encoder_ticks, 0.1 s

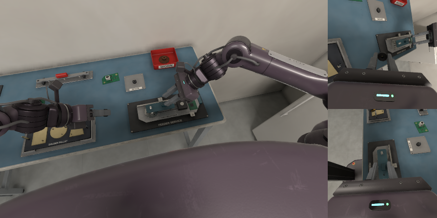R joints 44 62 -57 115 -58 9 -135, 415 -100 101, 3 69 -72, 100 -5 0, 28. L joints 85 80 -107 130 -34 1 119, 401 138 118, 26 -62 -74, -34 -77 53, 27. Torso joints 773. Base. Head -14 62. Camera 117 -14 614, 45 -11 -89, -24 -97 0
2544,2759,1402,3355,1392,2149,516,28,3017,2956,832,3530,1663,2063,3396,27,773,0,0,2048,1893,2758

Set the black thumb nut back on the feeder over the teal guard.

2526,2853,1440,3399,1418,2196,546,28,3066,2847,820,3532,1602,1988,3515,0,772,0,0,2048,1893,2757
